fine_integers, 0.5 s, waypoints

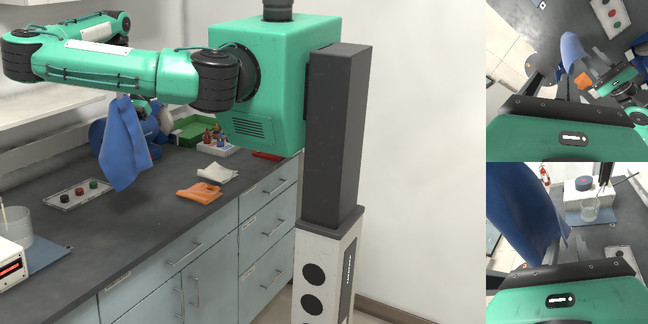R 592 41 285, -8 86 -50, 100 9 0, 33. L 526 78 415, 0 0 -100, 61 -79 0, 2. Base. Camera -547 1127 832, 48 -78 -39, -85 -53 1
59191,4077,28510,-14974,-16356,-8651,3294,52638,7805,41470,-29721,-10175,64,192,0,0,0

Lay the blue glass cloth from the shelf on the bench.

58654,4030,28532,-14975,-16356,-8650,0,52652,7804,41469,-29712,-10190,63,0,-6,1,0
